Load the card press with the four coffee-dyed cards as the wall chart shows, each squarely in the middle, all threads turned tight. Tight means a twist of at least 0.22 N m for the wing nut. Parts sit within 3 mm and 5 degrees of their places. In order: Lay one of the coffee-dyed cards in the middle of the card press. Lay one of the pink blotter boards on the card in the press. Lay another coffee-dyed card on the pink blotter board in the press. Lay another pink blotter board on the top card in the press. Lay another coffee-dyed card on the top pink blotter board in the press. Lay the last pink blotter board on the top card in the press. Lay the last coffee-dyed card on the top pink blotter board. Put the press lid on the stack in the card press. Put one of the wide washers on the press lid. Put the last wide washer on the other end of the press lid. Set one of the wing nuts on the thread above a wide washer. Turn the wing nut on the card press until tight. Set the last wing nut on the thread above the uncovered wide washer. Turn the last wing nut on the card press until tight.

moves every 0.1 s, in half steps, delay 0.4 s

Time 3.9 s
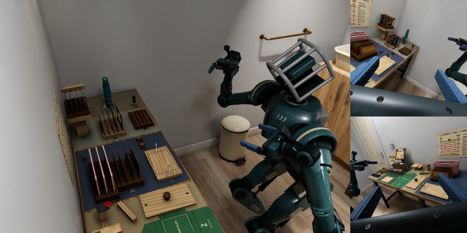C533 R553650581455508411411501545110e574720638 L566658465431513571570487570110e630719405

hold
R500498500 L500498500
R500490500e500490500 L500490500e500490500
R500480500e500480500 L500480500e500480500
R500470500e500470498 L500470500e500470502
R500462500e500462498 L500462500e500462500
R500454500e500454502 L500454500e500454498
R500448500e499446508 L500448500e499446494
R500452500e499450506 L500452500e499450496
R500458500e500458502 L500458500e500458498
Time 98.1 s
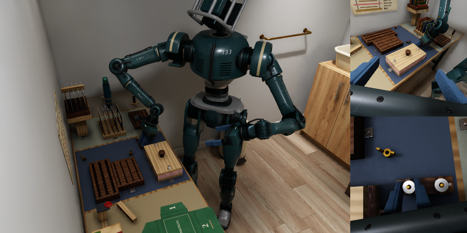C533 R448739549460588476450500586022e420645593 L533677486417542537543506590110e629679515

R525432468500482500500
R534432455501476501500
R545448441500474500500e504478452
R552466431500474500500
R559482424500472500500
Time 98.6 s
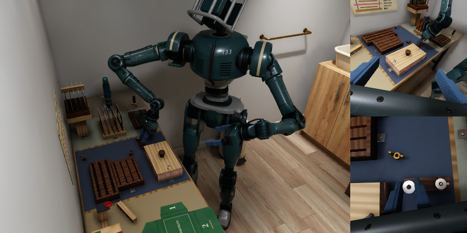C533 R451729546461588474445500583022e419641595 L533677486417542537543506590110e629679515

R562492421500472500500
R563496419500472500500
R563496419500474500500
R565500421499474499500
R563506422499472499500
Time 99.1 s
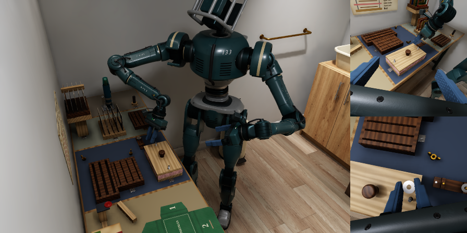C533 R464718528468588465426500567022e421637582 L533677486417542537543506590110e629679515

R558516425500472500500
R555526431500474500500e544506445
R541524448499482499500
R527518465499488499500
R514510483500492500500
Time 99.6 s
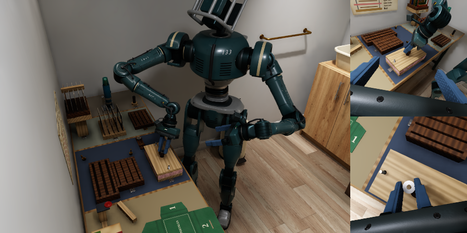C533 R482719507478588458411500546022e431639562 L533677486417542537543506590110e629679515

hold
hold
hold
hold
hold
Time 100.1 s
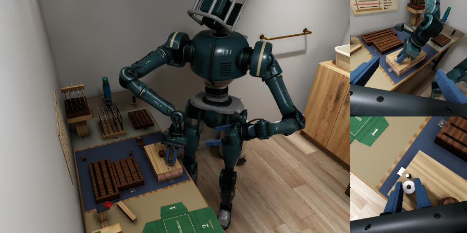C533 R490724496484588456406500533022e439641553 L533677486417542537543506590110e629679515

R498500496
R497500492
R496500490
R494500489
R495502487
R497502489
R497502492
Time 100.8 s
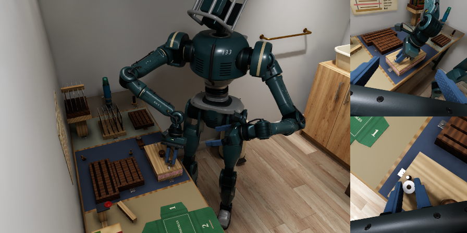C533 R489724495484588456406500533022e440641552 L533677486417542537543506590110e629679515

R496500490
R496500490
R498502493
R500504497
R500508500
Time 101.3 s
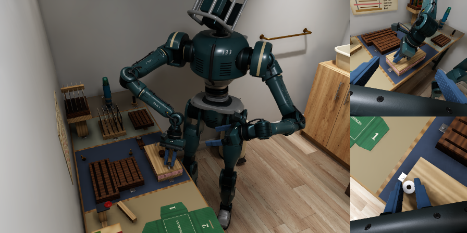C533 R488724492484588456406500534022e440641552 L533677486417542537543506590110e629679515

R500510500
R500510500
R500510500
R500510500
R500510500
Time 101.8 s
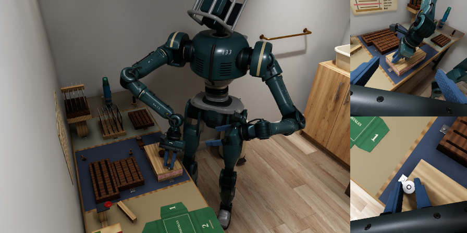C533 R488725491484588456406500534022e440641552 L533677486417542537543506590110e629679515

hold
hold
R499502501500500500514
hold
hold
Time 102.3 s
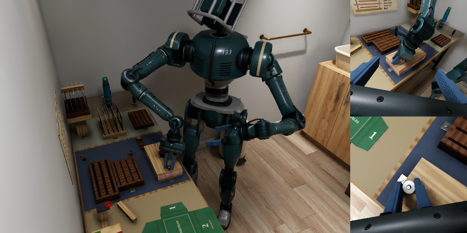C533 R488728491484588456406500533022e441643551 L533677486417542537543506590110e629679515

hold
R501500499
R501490499
R499478501
R492466514500504500500
R484460529500508500500
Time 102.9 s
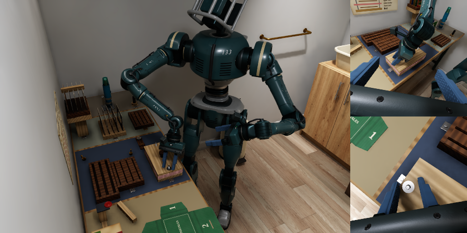C533 R488728491484588455406500533036e441643552 L533677486417542537543506590110e629679515

R469464550500514500500
R456474569500520500500
R447486582500524500500
R446494586500524500500
R447500588500524500500
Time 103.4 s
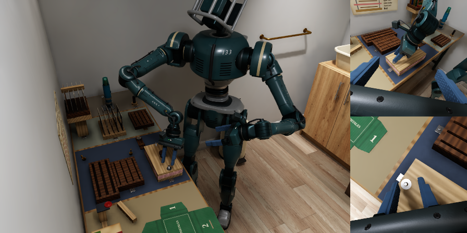C533 R486721494483588456407500536036e438639554 L533677486417542537543506590110e629679515

R447502588500524500500
R444504591501524501500e465492572
R444506588501524501500
R447512585500524500500
R447522588500524500500
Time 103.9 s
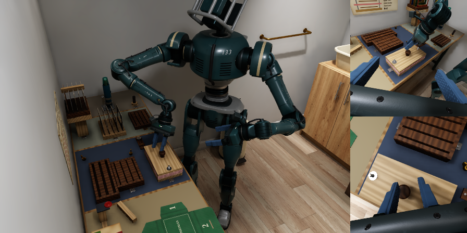C533 R472717516474588460416500555036e426637570 L533677486417542537543506590110e629679515

R448532586500522500500e487510587
R450536582500524500500e494514585
R450540582501524501500e495508581
R451538578501522501500e499502574
R461530562500518500500e503500558
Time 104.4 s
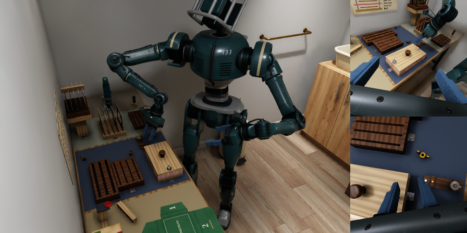C533 R457720540466588467431500572036e418637592 L533677486417542537543506590110e629679515

R474520542500512500500e502498538
R486510520e502498518
Re502500504
hold
hold
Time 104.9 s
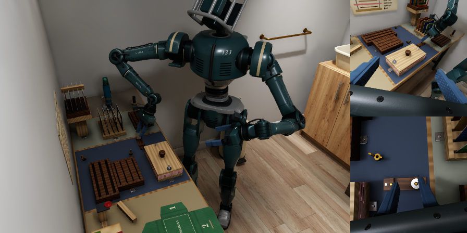C533 R445730561460588475447500585036e418639612 L533677486417542537543506590110e629679515

R500518497
R500536494
R500540497
R501530499500502500500
R500518500
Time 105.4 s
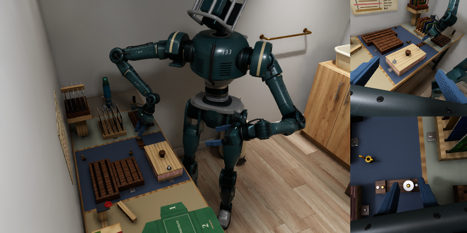C533 R443731563459588476449500586036e418638615 L533678486417542537543506590110e629679515

hold
R500500500
hold
R500500500500500500464
hold
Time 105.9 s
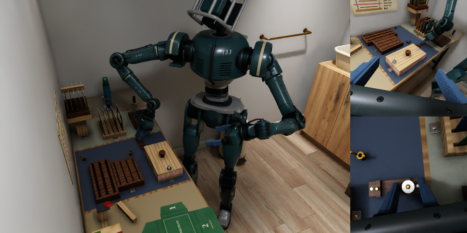C533 R443739562459588476450500587036e418643610 L533677486417542537543506590110e629679515

hold
hold
R500498500
R500488500
R503476500500498500500
R513464493500490500500
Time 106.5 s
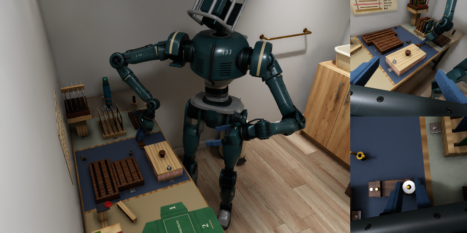C533 R443740562459588476450500587023e418643610 L533677486417542537543506590110e629679515

R524458481500482500500
R537460469500474500500
R546466461500468500500
R551468458500464500500
R551470458500464500500
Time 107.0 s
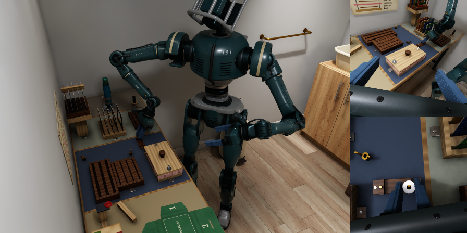C533 R444735562460588475447500585022e418641612 L533677486417542537543506590110e629679515

R553472459501462499500
R553478459500462500500
R556490459500464500500e503506450
R553504459500466500500e507510443
R540510466500472500500e506508456
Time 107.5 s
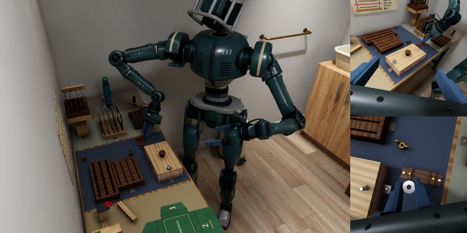C533 R456725552469588464424500565022e418640607 L533677486417542537543506590110e629679515

R528508477499482499500
R515504490499490499500
R506502497
hold
hold
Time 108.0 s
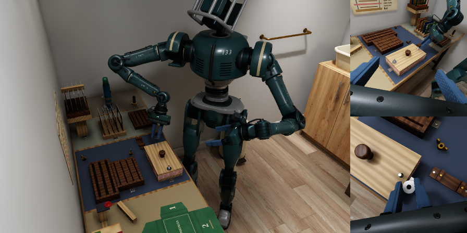C533 R470723541482588457407499538022e419642595 L533678486417542537543506590110e629679515

hold
R498500496
R497500492
R495500487
R494502489
R496502490
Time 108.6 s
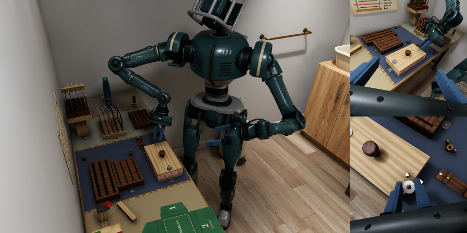C533 R472724540484588455406500534022e419643593 L533677486417542537543506590110e629679515

R497500489
R497500489
R496500490
R496500490
R496502490
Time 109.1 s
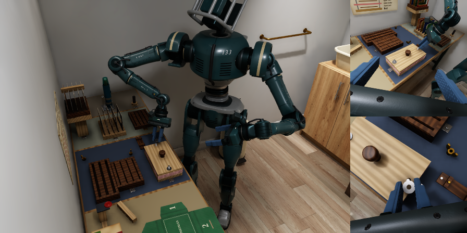C533 R471724537484588455406500534022e419642592 L533677486417542537543506590110e629679515

hold
R500504500
R501508501
R500512500
R500512500
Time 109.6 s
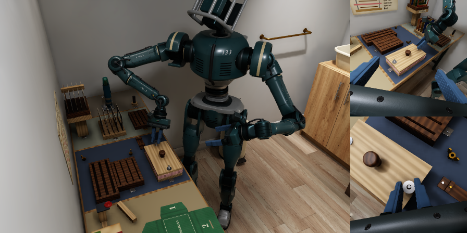C533 R470724534484588455406500534022e419642591 L533677486417542537543506590110e629679515

R500510500
R500510500
R500510500
hold
R500500500
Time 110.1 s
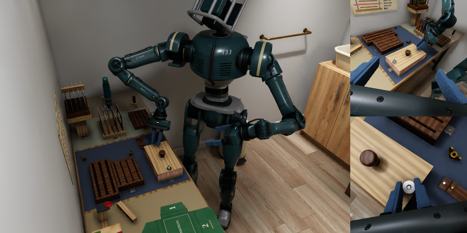C533 R470727534484588455406500534022e420643591 L533677486417542537543506590110e629679515

hold
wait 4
R500500500500500500530
hold
hold
hold
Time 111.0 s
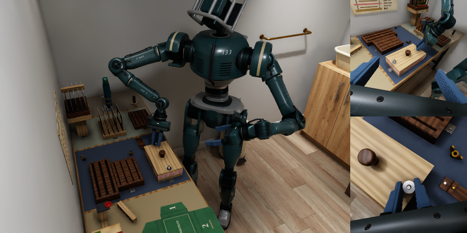C533 R470728534484588455406500534022e420644590 L533677486417542537543506590110e629679515

hold
hold
hold
R500490500
R499478501
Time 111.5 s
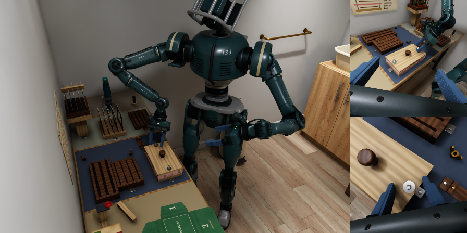C533 R470728534484588455406500534052e420644590 L533677486417542537543506590110e629679515

R487462499
R472452498503500500500
R446458496504500498500
R425474495504498498500
R414500495504498498500
R414524495504498498500
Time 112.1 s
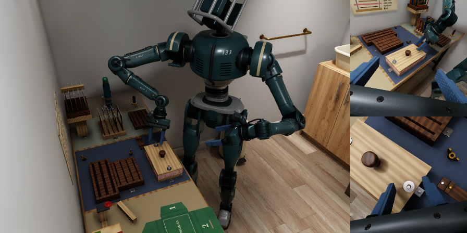C533 R469723534484588455406500534052e419641592 L533677486417542537543506590110e629679515

R419544495504498498500
R425556498506500500500
R441552499506500500500
R460536498
R482518499
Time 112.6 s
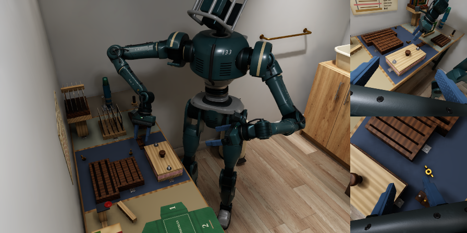C533 R449720533486590459405500532052e416632607 L533677486417542537543506590110e629679515

R494506500500500500500
hold
hold
R501514499500500500480
R501528499500498500500
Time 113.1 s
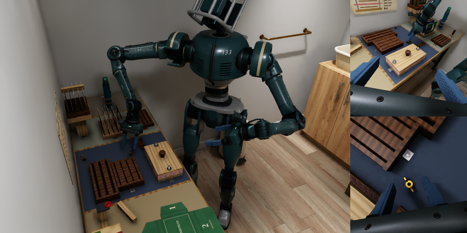C533 R436731532487591462405500532052e417634606 L533677486417542537543506590110e629679515

R501538499
R501538499
R503532500
R500522500
R500510500
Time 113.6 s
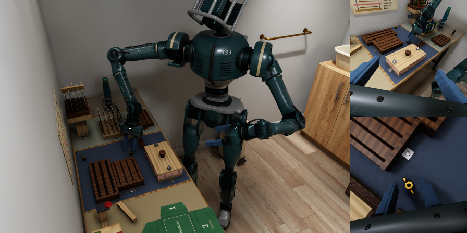C533 R436735532487591461405500531037e417635605 L533677486417542537543506590110e629679515

hold
R500500500
hold
R500500500500500500468
hold
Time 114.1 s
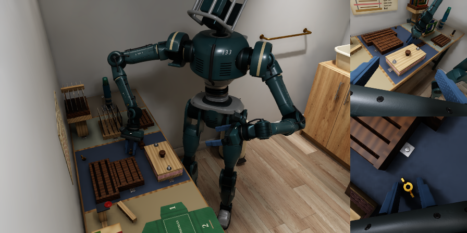C533 R436741532487591461405500531032e417639601 L533677486417542537543506590110e629679515

hold
hold
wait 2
R500498500
R500484500e497486503
R504464501
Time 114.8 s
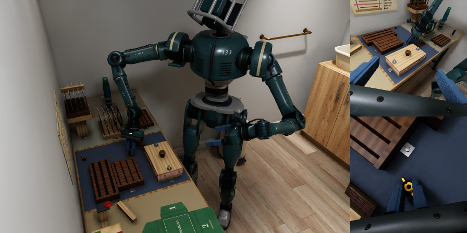C533 R436741532487591461405500531015e417639601 L533677486417542537543506590110e629679515

R519444507
R536428509
R554424513
R568432518
R580448523500502500500
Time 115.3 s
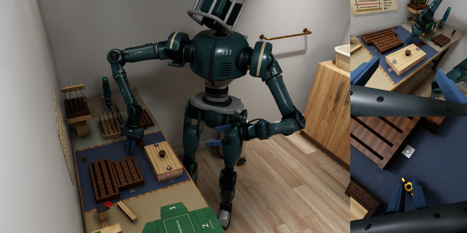C533 R437736532487591461405500531015e417636602 L533678486417542537543506590110e629679515

R588464523
R591492523
R585516523e507528435
R566526518e508530442
R544524512
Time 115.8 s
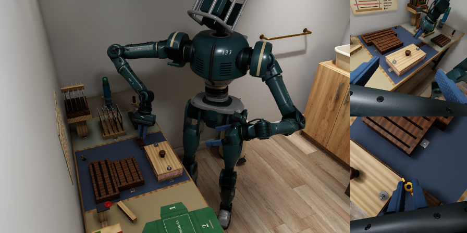C533 R454718537487591461405500532015e416632608 L533677486417542537543506590110e629679515

R523514508
hold
R500500500
hold
hold
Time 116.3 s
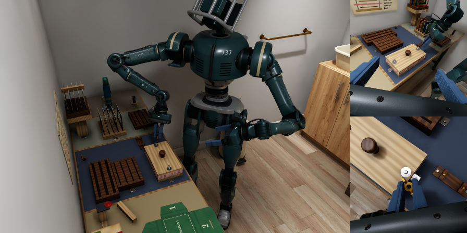C533 R472722542487591461405500532015e418639595 L533677486417542537543506590110e629680515

hold
R500500497
R498500493
R496500490
R496502490
R497502489
R497500489
R497500489
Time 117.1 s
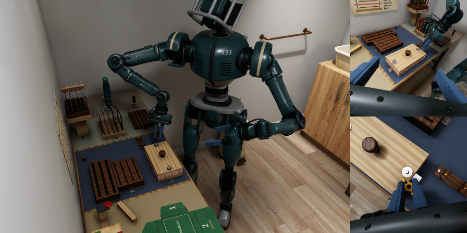C533 R472722541487591462405500532015e418640594 L533677486417542537543506590110e629680515

R497500489
R497500489
R494502489
R494502489
R497500489
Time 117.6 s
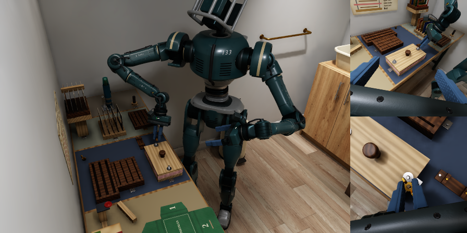C533 R471722538487591462405500532015e419640592 L533677486417542537543506590110e629680515

R498500490
R498502493
R498506496
R500508500
R501508501
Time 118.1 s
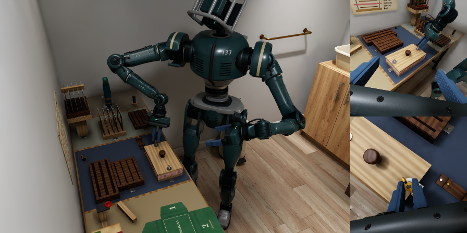C533 R470723535487591462405500532015e419639591 L533677486417542537543506590110e629680515

R501508501
R500510500
R499510501
R499508501
R500508500
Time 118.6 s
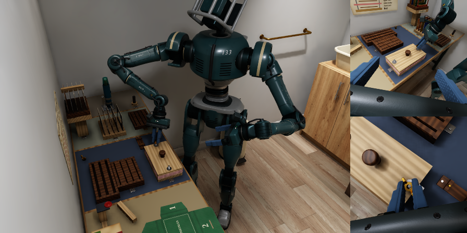C533 R470724535487591462405500532015e419640590 L533677486417542537543506590110e629680515

R500506500
R500508500
R500510500
R500500500
hold
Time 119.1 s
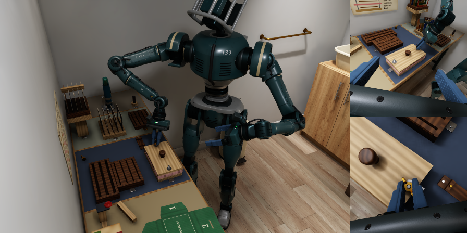C533 R470726535487591461405500532015e419641590 L533677486417542537543506590110e629680515

hold
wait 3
R500500500500516500500
R500500500500530500500
R500500500500534500500
R499500499500534500500
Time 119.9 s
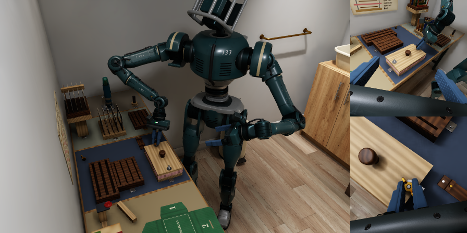C533 R470726535487591461405500532015e419641590 L533677486417542537543506590110e629680515

R499500499500536500500
R499500499500532500500
R499500499500520500500
hold
hold
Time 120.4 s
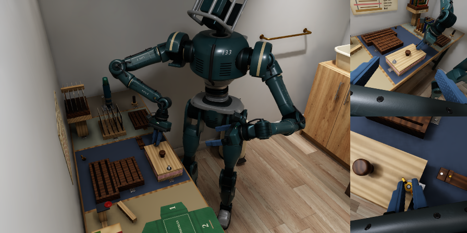C533 R470726535477591467417500556015e421645586 L533677486417542537543506590110e629680515

R499500499500500500535
hold
hold
hold
hold
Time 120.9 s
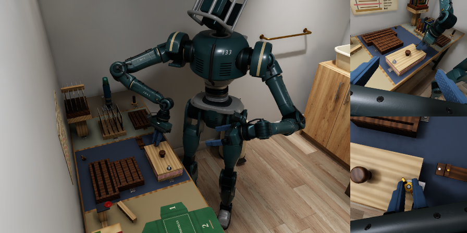C533 R469726535473591470425500566015e422647583 L533677486417542537543506590110e629680515

hold
R501500501501500499500
R501502501510500490500
R501502501522500480500
R501500501526500475500
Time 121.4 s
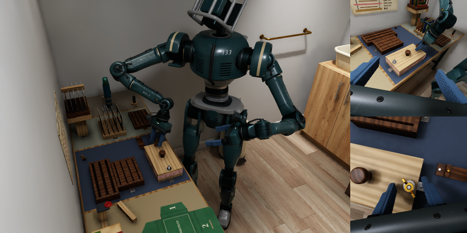C533 R469726535473591470425500566050e422647583 L533677486417542537543506590110e629680515

R501498501526500475500
R502498504526500475500
R499498499525502477500
R480498481517502485500
R460498470
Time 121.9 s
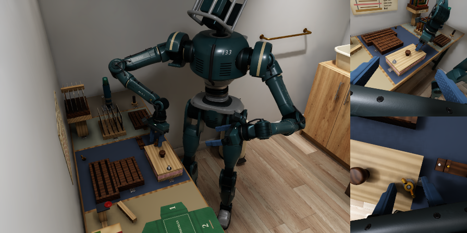C533 R470726535487598485425500566050e421643584 L533677486417542537543506590110e629680515

R449500490
R448500517
R454500536500500500500e487482546
R467500546
R507500545500504500500
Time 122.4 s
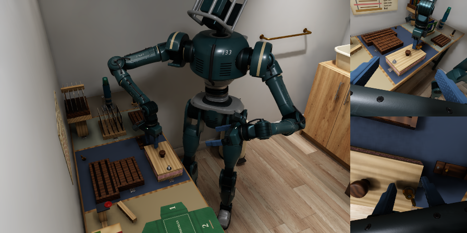C533 R464726531500600500425500567050e421640584 L533678486417542537543506590110e629680515

R543502541500508500500
R553502537500510500500
R547500529500510500500
R538500509500510500500
R535502489500512500500
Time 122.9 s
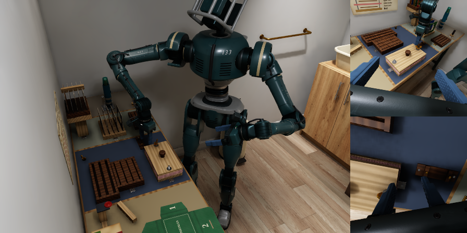C533 R458726542500600499427501568050e418637596 L533677486417542537543506590110e629679515

R529500475500510500500
R522500468501510499500
R501500465500510500500
R478500465499510499500
R462500470499510499500
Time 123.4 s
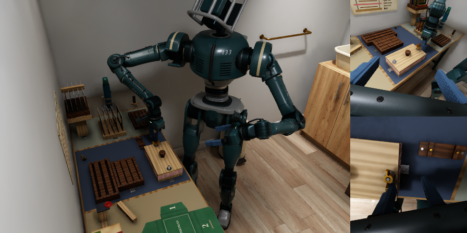C533 R469726545500600499434500575049e419640593 L533677486417542537543506590110e629679515

R456500477500512500500
R460500498499512501500
R472500520499510501500
R480502533500510500500
R490502537500510500500
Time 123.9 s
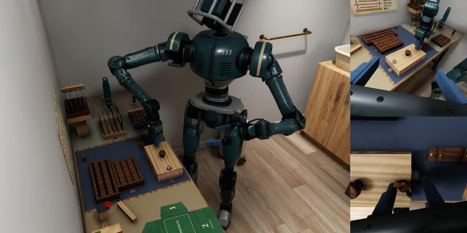C533 R466726537500600500442500581050e420641588 L533677486417542537543506590110e629679515

R511502538501510501500
R532500533501510501500
R544500526501510499500
R550502517501510499500e504508479
R542502499500510500500
